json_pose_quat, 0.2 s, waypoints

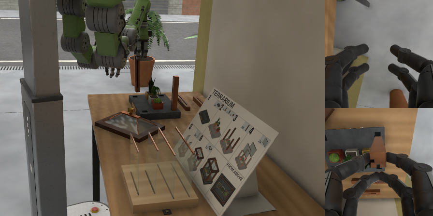R 417 212 246, 1 1 -100, 23 97 1, 17, tips 19 -17 146, 18 16 146, -18 5 145, -18 -4 145. L 380 506 77, 0 0 -100, -5 100 0, 33, tips 18 25 146, 18 -24 147, -18 -24 147, -18 25 147. Base. Camera -373 -1434 672, 46 81 -36, 88 -47 6
{"right": {"position": [0.417, 0.212, 0.246], "rotation": [0.003, 0.116, 0.993, 0.004], "gripper": 0.017, "thumb": [0.019, -0.017, 0.146], "index": [0.018, 0.016, 0.146], "middle": [-0.018, 0.005, 0.145], "ring": [-0.018, -0.004, 0.145]}, "left": {"position": [0.380, 0.506, 0.077], "rotation": [0.000, 0.025, -1.000, 0.002], "gripper": 0.033, "thumb": [0.018, 0.025, 0.146], "index": [0.018, -0.024, 0.147], "middle": [-0.018, -0.024, 0.147], "ring": [-0.018, 0.025, 0.147]}, "base": [0.000, 0.000, 0.000]}

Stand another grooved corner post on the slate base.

{"right": {"position": [0.419, 0.212, 0.240], "rotation": [0.000, 0.117, 0.993, 0.002], "gripper": 0.003, "thumb": [0.019, 0.013, 0.129], "index": [0.018, -0.026, 0.118], "middle": [-0.018, -0.034, 0.115], "ring": [-0.018, 0.035, 0.114]}, "left": {"position": [0.381, 0.507, 0.077], "rotation": [0.000, 0.022, -1.000, 0.001], "gripper": 0.034, "thumb": [0.018, 0.026, 0.147], "index": [0.018, -0.025, 0.147], "middle": [-0.018, -0.025, 0.147]}}
